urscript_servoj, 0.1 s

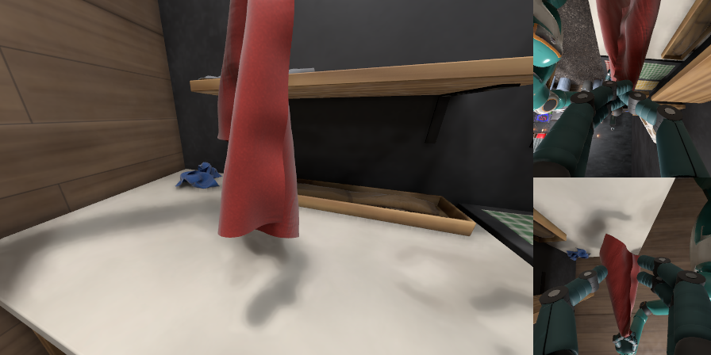R joints 38 66 -13 120 116 -71 -132, 372 -141 232, 0 82 -57, -100 0 0, 37, tips 0 -27 145, 12 27 146, -12 26 146. L joints 89 76 -35 107 131 -84 -113, 377 127 429, 2 -67 -75, 100 3 0, 0, tips 0 4 144, 12 4 143, -12 -3 146. Torso joints 478. Base. Head 20 20. Camera 196 32 253, 88 32 -34, 34 -94 0
servoj([0.6567, 1.1575, -0.2191, 2.0981, 2.0265, -1.2326, -2.2997]) # right
rq_move(181) # right
set_thumb([0.000, -0.027, 0.145]) # right
set_index([0.012, 0.027, 0.146]) # right
set_middle([-0.012, 0.026, 0.146]) # right
servoj([1.5581, 1.3263, -0.6098, 1.8716, 2.2860, -1.4616, -1.9790]) # left
rq_move(255) # left
set_thumb([0.000, 0.004, 0.144]) # left
set_index([0.012, 0.004, 0.143]) # left
set_middle([-0.012, -0.003, 0.146]) # left
set_torso([0.478])
set_base([0.000, 0.000, 0.0000])
set_head([0.3492, 0.3491])

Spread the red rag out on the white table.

rq_move(180) # right
set_middle([-0.012, 0.027, 0.146]) # right
servoj([1.5610, 1.3185, -0.6051, 1.8660, 2.2862, -1.4604, -1.9861]) # left
set_thumb([0.000, -0.017, 0.131]) # left
set_index([0.012, 0.016, 0.136]) # left
set_middle([-0.012, 0.017, 0.136]) # left
